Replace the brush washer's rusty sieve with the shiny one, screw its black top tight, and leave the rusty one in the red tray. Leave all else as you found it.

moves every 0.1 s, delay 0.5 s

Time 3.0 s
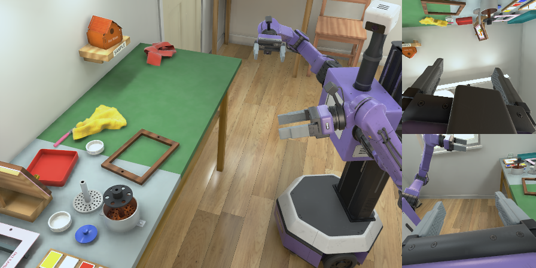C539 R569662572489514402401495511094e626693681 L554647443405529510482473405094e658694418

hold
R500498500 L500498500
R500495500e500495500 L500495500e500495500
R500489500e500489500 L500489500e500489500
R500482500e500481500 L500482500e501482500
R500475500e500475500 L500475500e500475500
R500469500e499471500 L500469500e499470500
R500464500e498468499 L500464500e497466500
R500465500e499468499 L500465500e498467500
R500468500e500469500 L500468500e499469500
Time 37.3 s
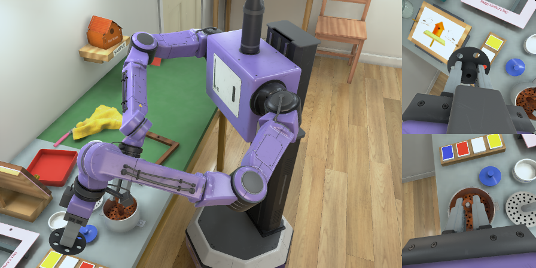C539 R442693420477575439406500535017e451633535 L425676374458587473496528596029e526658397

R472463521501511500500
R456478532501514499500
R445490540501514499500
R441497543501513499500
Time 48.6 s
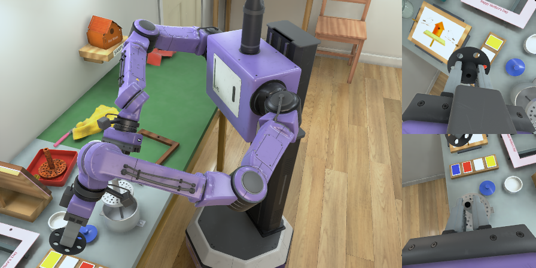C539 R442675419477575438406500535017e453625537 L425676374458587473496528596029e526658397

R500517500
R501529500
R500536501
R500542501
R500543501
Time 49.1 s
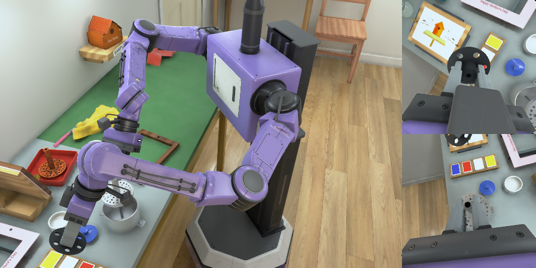C539 R442675420477575438406500535017e452625537 L425676374458587473496528596029e527658396

R501541501
R501536501
R501528501
R501521501
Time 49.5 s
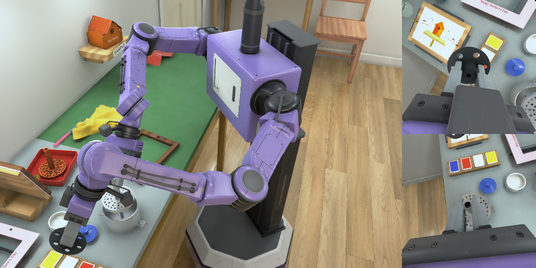C539 R442684419477575438406500535017e451630536 L425676374458587473496528596029e527658396

R500512500
hold
R500502500
hold
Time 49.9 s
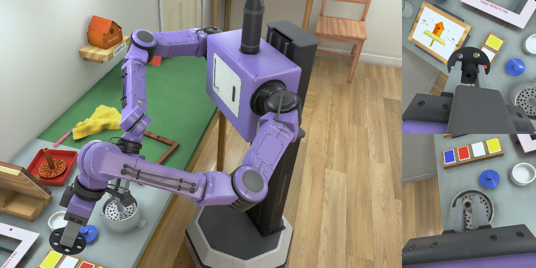C539 R442697420477575438406500535017e451636535 L425676374458587473496528596029e527658396

hold
R500502500500500500533
hold
hold
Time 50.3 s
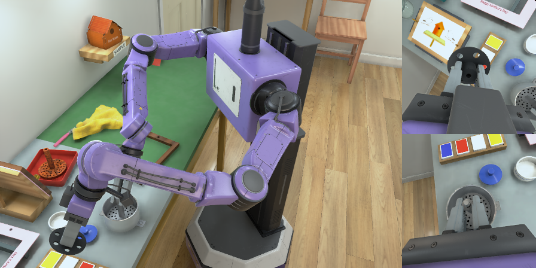C539 R442701420477575438406500535017e451637535 L425676374458587473496528596029e527658396

hold
R500498501
R501490503
R502479506 L500500502
R503464512 L503500509503498498500
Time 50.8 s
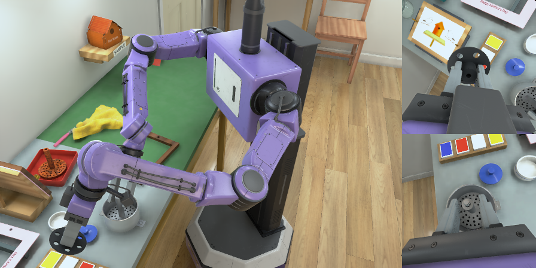C539 R442701420477575438406500535050e451637534 L425676374458587473496528596029e527658396

R505455520501501499500 L507501519505496496500
R505454534502502498500 L512501534509492493500
R506460548504504498500 L516502546512489491500
R506468559505505498500 L519503554514487489500
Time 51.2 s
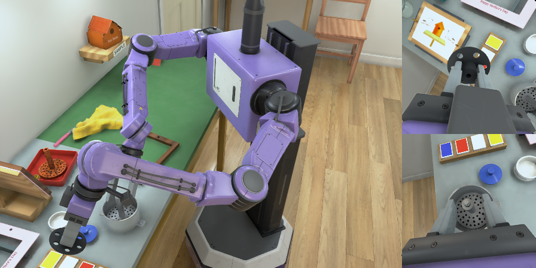C539 R442699420477575438406500535050e451636535 L425676374458587473496528596029e527658396

R506474565505506498500 L521504559515486487500
R506480567506506497500 L522504560515485486500
R506483568506507497500 L523504560514484486500
R505485567506507497500 L522505559513485486500
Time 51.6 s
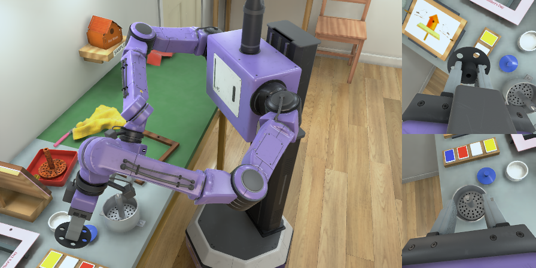C539 R444684431476576440407500537050e448627544 L429677384466591478489519598029e526657397

R505487564505507497500 L521507556512485486500
R504489553505505498500 L519513551510487486500
R503492540504504498500 L517518545509488488500
R502496524 L512523532506492491500
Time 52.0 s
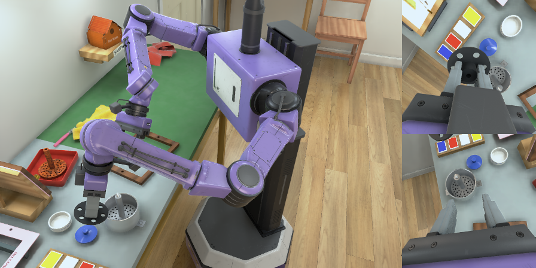C539 R445677452474580446410500544050e446618561 L435678402482598489475507597029e523655398

L507524518504495495500
L503518507
R500500501 L501510502
hold
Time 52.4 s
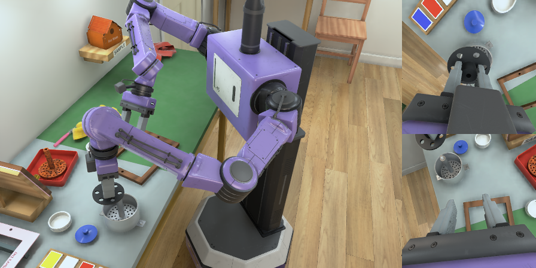C539 R446674467473582450412500548050e447614575 L441681417496600497464502593029e520655400

hold
hold
hold
L500502500
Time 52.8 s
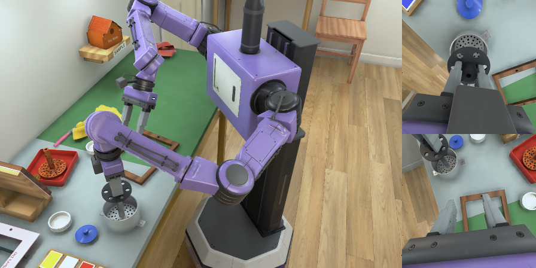C539 R447674470473583452413500549050e448613578 L442688421500600500460500591029e520658401

L500504500
L500506500
L500506500
L500505500
hold
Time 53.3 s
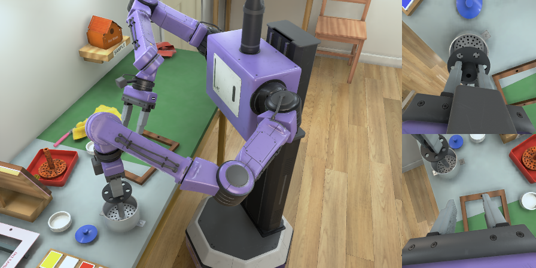C539 R447673470473583452413500549050e448613578 L442688421500600500460500591029e520659401

hold
hold
L501503500
L501505500500502500500
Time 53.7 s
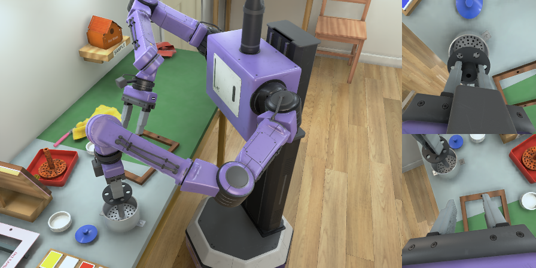C539 R447673470473583452413500549050e448613578 L442690421500600500460500592029e520660401

L500505500500511500500
L500503500500524500500
L500501500500542500500
L500501500500558500500
L500501500500568500500
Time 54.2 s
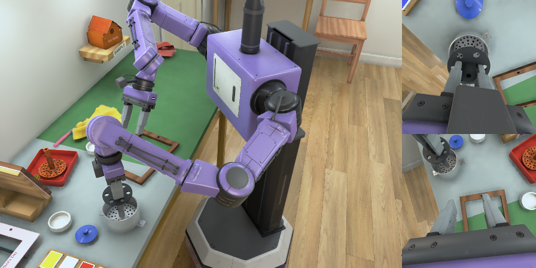C539 R447673470473583452413500549050e448613578 L442691421500600500460500592029e520660401

L500501500500572500500
L500501500500573500500
L500501500500574500500
R500500500 L500501500500575500500e501489498
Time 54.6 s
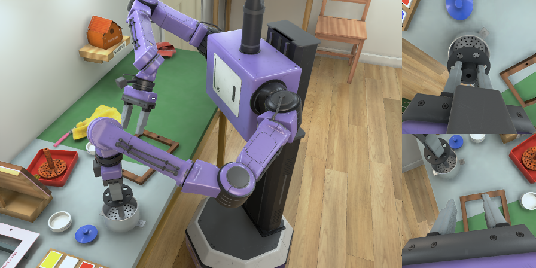C539 R447673470473583452413500549050e448613578 L442692421500600500495500600029e521658400

L500501500500575500500
L500501500500574500500
L500501500500574500500
L500501500500574500500
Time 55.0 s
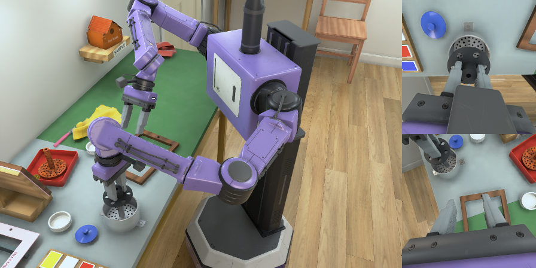C539 R447673470473583452413500549050e448613578 L442692421500600500567500574029e522654399

L500501500500575500500
L500501500500575500500
L500501500500575500500
L500501500500574500500e500492500
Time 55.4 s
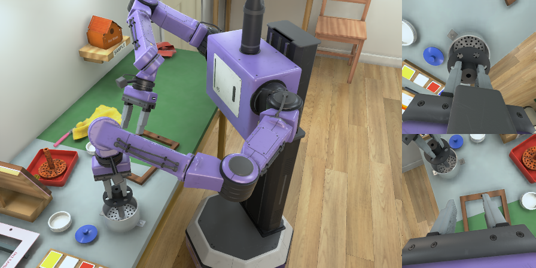C539 R447673470473583452413500549050e448613578 L443692421500600500600500492029e522650398

L500501500500574500500
L500501500500574500500
L500501500500575500500
L500501500500575500500
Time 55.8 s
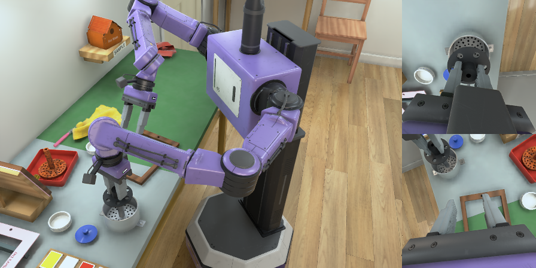C539 R447673470473583452413500549050e448613578 L443692421500600500570500429029e523645398

L500501500500575500500
L500501500500574500500
L500501500500574500500e499494501
L500500500500574500500
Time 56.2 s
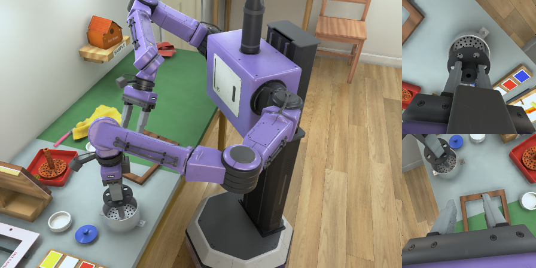C539 R447673470473583452413500549050e448613578 L443692421500600500497500400029e523642398

L500500501500575500500
L500500501500575500500
L500500501500575500500
L500500501500574500500
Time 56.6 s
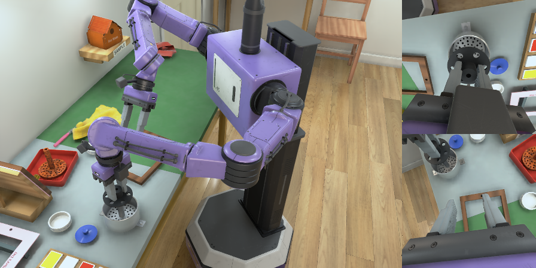C539 R447673470473583452413500549050e448613578 L443692421500600500426500433029e523639398

L500500501500574500500
L500500501500574500500e500495501
L500499500500571500500
L500499500500552500500
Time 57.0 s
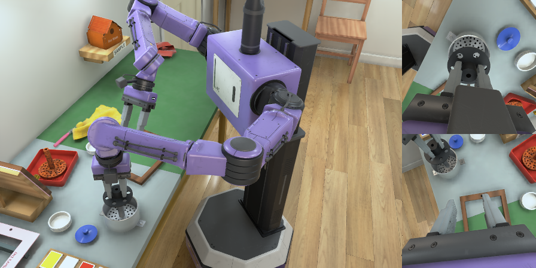C539 R447673470473583452413500549050e448613578 L442692421500600500402500518029e523636398

L500499500500531500500
hold
hold
hold
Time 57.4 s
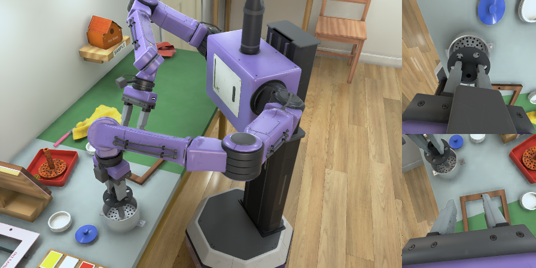C539 R447673470473583452413500549050e448613578 L442692421500600500444500583029e523634399

hold
L500499500500488500510
L500500500500475500508
L500500500500457500500
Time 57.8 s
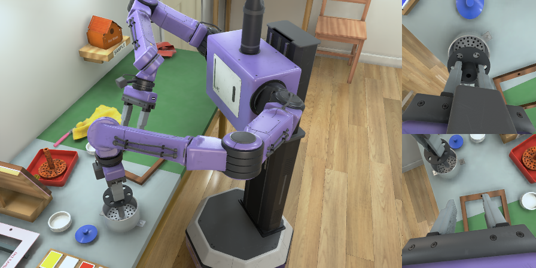C539 R447673470473583452413500549050e448613578 L442692421500600500459500591029e523634399

L500501500500443500500
L500500500500433500500
L500500500500428500500e500510498
L501500500500426500500
L500500500500426500500
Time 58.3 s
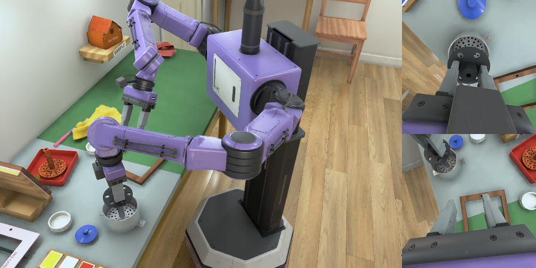C539 R447673470473583452413500549050e448613578 L442692421500600500447500585037e523634399

L500501500500426500500
L500500500500426500500
L500500501500426500500
L500500500500426500500
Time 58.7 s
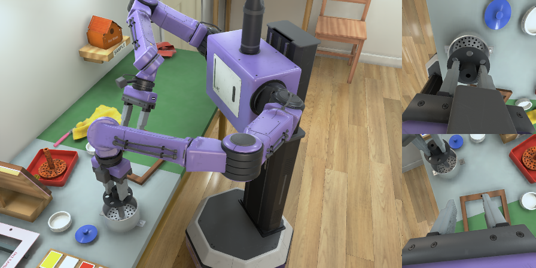C539 R447673470473583452413500549050e448613578 L442692421500600500405500530037e523636399

L500500500500426500500e499513499
L500500500500426500500
L500500500500426500500
L500500500500426500500
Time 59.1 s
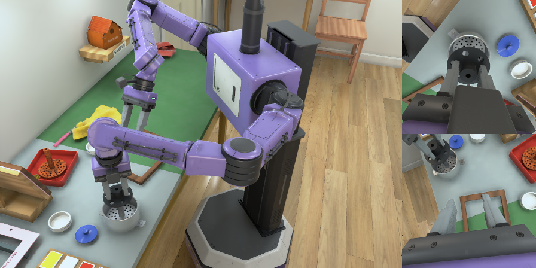C539 R447673470473583452413500549050e448613578 L442692421500600500412500452037e523639398

L500500500500427500500
L500500500500426500500
L501500501500426500500
L500500500500426500500
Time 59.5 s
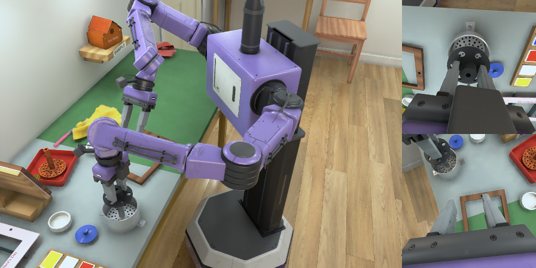C539 R447673470473583452413500549050e448613578 L442692421500600500484500401037e523642398

Re500500501 L501500501500426500500e498513501
L500500500500426500500
L500500500500426499500
L500500500500426499500
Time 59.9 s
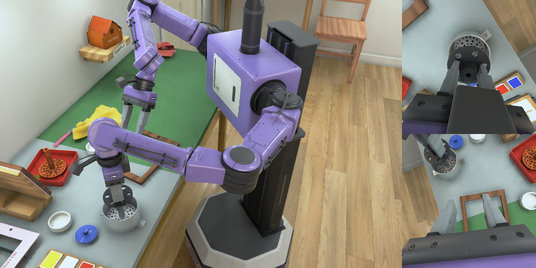C539 R447673470473583452413500549050e448613578 L442692421500600500551500414037e523645398

L500500500500427500500
L500500500500426500500
L500500500500426500500e497516503
L500500500500426499500
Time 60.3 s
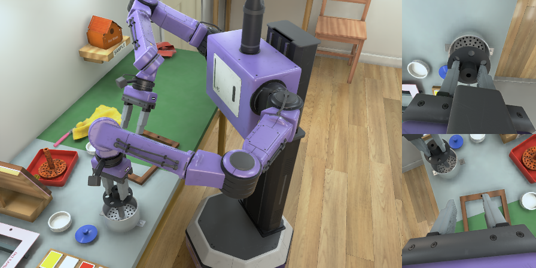C539 R447673470473583452413500549050e448613578 L442692421499600500597501477037e523649398

L500500500500426499500
L500500500500426500500
L500500501500426500500
L501500501500430500500
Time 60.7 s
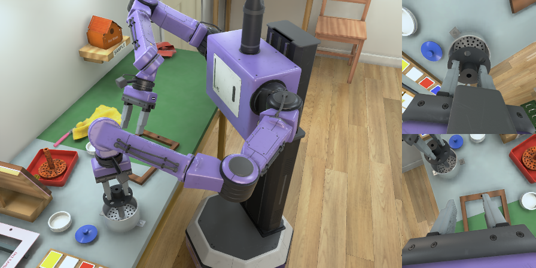C539 R447673470473583452413500549050e448613578 L442692421500600500584500554037e522653399

L501500500500449500500
L500500500500471500500
hold
hold
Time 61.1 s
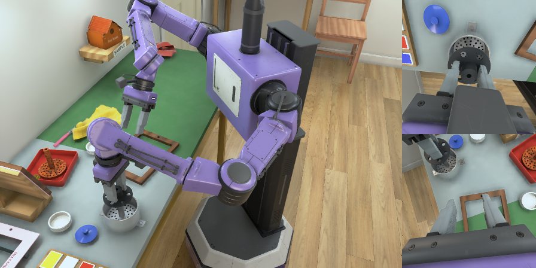C539 R447673470473583452413500549050e448613578 L442692421500600500519500598037e521658400

L500500500500499500500
hold
hold
hold
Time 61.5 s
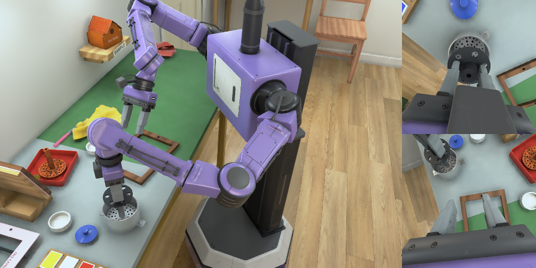C539 R447673470473583452413500549050e448613578 L442692421500600500466500594037e521660400

L500499500500511500463
L500499500500524500500
L500499500500543500500
L500499500500558500500
L500499500500568500500
L500499500500572500500
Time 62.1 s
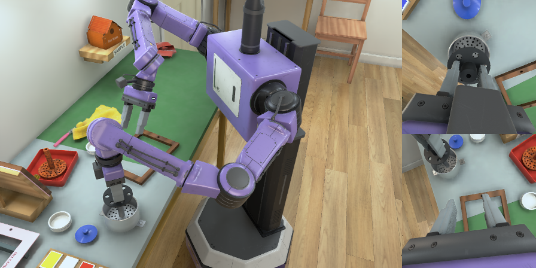C539 R447673470473583452413500549050e448613578 L442692421500600500466500594029e521660400

L500499500500573500500
L500499500500574500500e501488498
L500499500500574500500
L500499500500574500500
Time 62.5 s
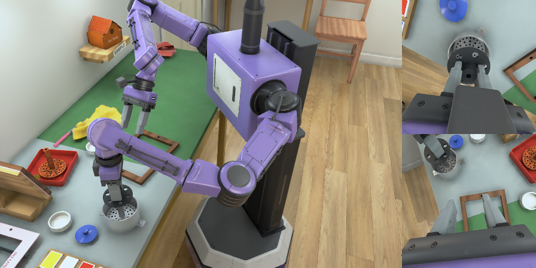C539 R447673470473583452413500549050e448613578 L442692421500600500509500600029e521657400

L500499500500574500500
L500499500500574500500
L500499500500574500500
L500499500500574500500
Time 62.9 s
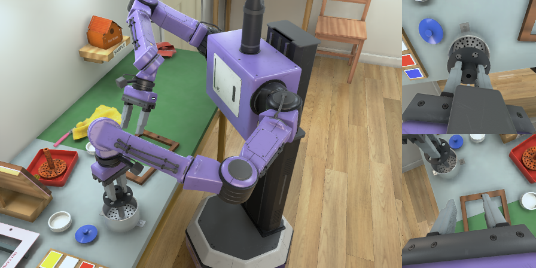C539 R447673470473583452413500549050e448613578 L442692421500600500578500563029e522652399

L500499500500574500500
L500499500500574500500e503490499
L500499500500574500500
L500499500500574500500
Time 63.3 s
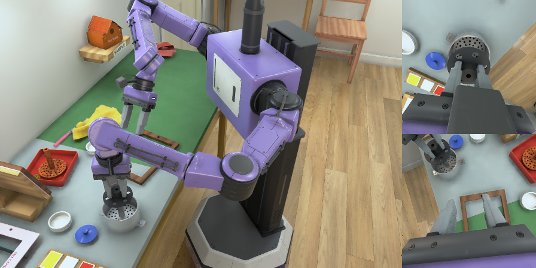C539 R447673470473583452413500549050e448613578 L443692421500600500598500478029e522648398

L500499500500574500500
L500499500500574500500
L500499500500574500500
L500499500500574500500e501494500
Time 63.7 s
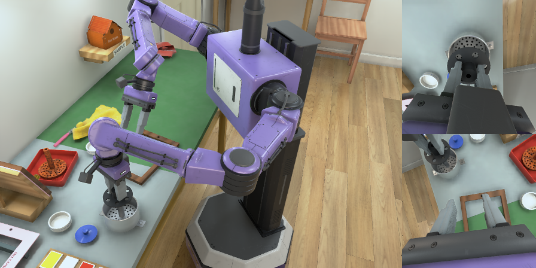C539 R447673470473583452413500549050e448613578 L443692421500600500552500414029e523644398

L500499500500574500500
L500499500500574500500
L500499500500574500500
L500499500500574500500
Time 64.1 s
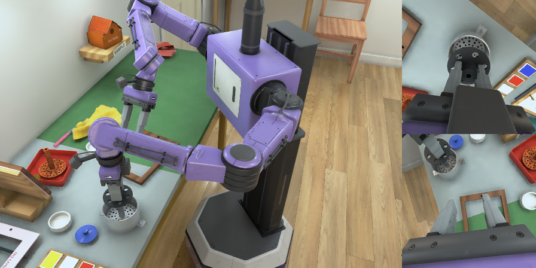C539 R447673470473583452413500549050e448613578 L443692421500600500474500403029e523641398

L500499500500574500500
L500499500500574500500
L500499501500574500500
L500499501500574500500e498494502
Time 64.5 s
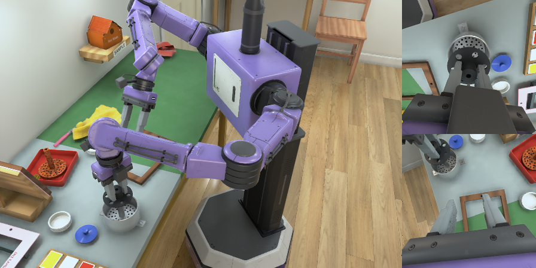C539 R447673470473583452413500549050e448613578 L443692421500600500412500452029e523639398

L500499501500574500500
L500499501500570500500
L500499500500552500500
hold
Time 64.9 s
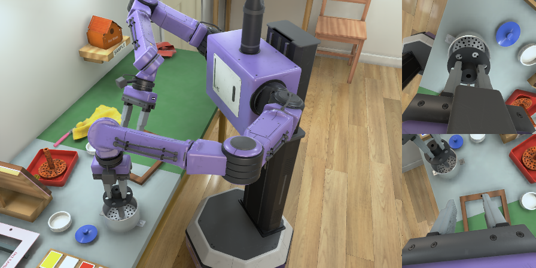C539 R447673470473583452413500549050e448613578 L442692421500600500402500520029e524635399

hold
hold
hold
hold
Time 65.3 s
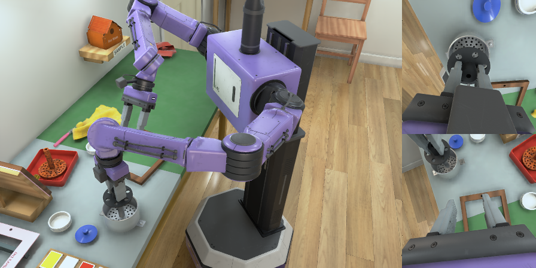C539 R447674470473583452413500549050e448613578 L442692421500600500445500583029e523634399

L500499500500489500510
L500499500500476500508
L501500500500457500500
L501500500500443500500
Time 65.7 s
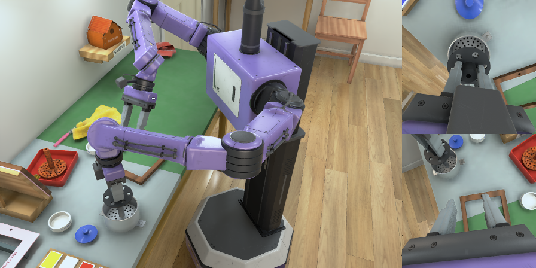C539 R447673470473583452413500549050e448613578 L442692421500600500460500592029e523633399

L501500500500433500500e500509498
L500500501500429500500
L500500501500427500500
L500500501500426500500
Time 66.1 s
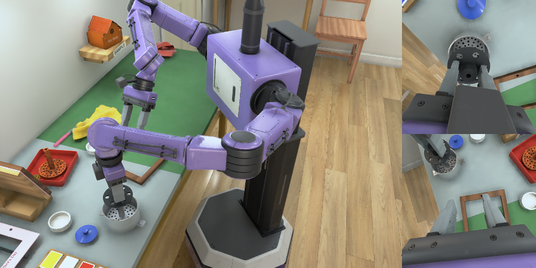C539 R447673470473583452413500549050e448613578 L442692421500600500448500585037e523634399

L500500500500426500500
L500500500500426500500
L500500500500427500500e499510499
L500500500500427500500
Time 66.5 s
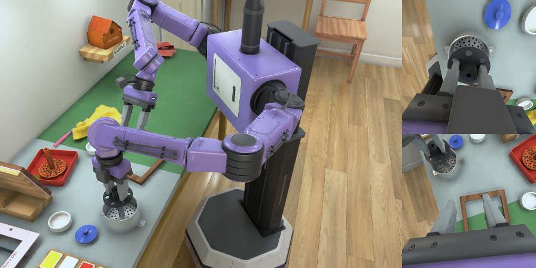C539 R447673470473583452413500549050e448613578 L443692421500600500405500531037e523636399

L500500500500426500500
L500500500500426500500
L500500500500426500500
L500500500500427500500e500513499
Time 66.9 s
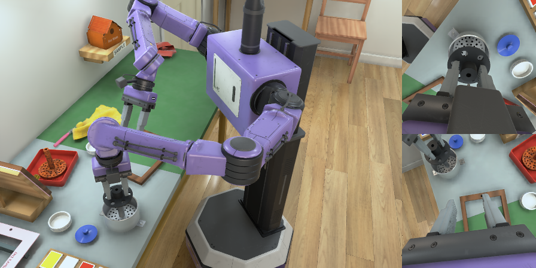C539 R447673470473583452413500549050e448613578 L443692421500600500412500453037e523638398

L500500500500427500500
L500500500500426500500
L500500500500426500500
L500499500500426500500
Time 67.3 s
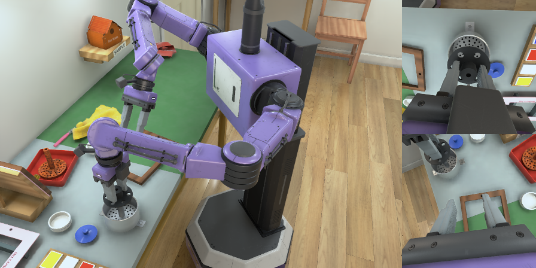C539 R447673470473583452413500549050e448613578 L442692421500600500472500404037e523641398

L501500501500427500500
L500500500500427500500
L500500500500426499500e498514502
L500500500500426499500
